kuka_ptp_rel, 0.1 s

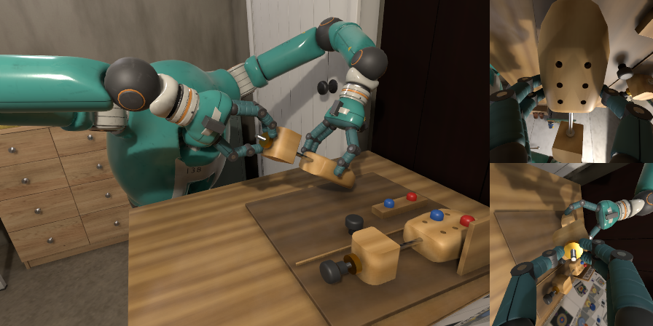R joints 121 97 -85 128 -45 30 158, 465 -99 1013, 25 82 -52, 38 41 83, 21, tips 0 -18 145, 12 19 146, -12 20 147. L joints 137 63 -109 95 -35 57 20, 510 52 923, -16 -52 -84, 95 -30 0, 75, tips 0 47 145, 12 -46 146, -12 -43 147. Torso joints 370. Base. Camera 789 -464 1160, -66 65 -37, 72 69 -8

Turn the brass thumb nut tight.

R: PTP_REL {A1 -0.98, A2 0.13, A3 1.11, A4 0.11, A5 -0.50, A6 0.01, A7 -5.60}
R: GRIP(22.6)
R: SET_thumb({thumb_x 0.0, thumb_y -2.8, thumb_z 0.6})
R: SET_index({index_x 0.0, index_y 2.2, index_z 0.5})
R: SET_middle({middle_x 0.0, middle_y 2.7, middle_z 0.6})
L: GRIP(60.2)
